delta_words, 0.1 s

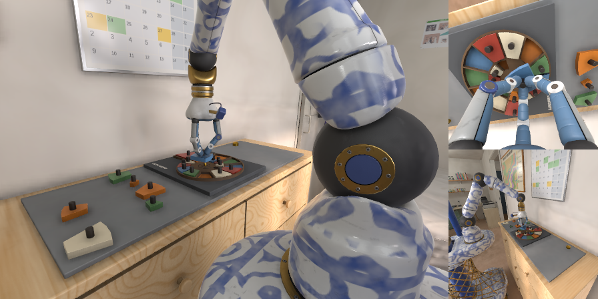R -60 176 627, -1 100 0, -99 -1 -10, 7, tips 0 -12 146, 9 6 146, -10 6 146. Base. Camera 266, 0 27 96, 100 -2 0

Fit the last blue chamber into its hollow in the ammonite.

R right 60 away 26 ccw 10 close 7t500508496i491494494m510494494 B500500500
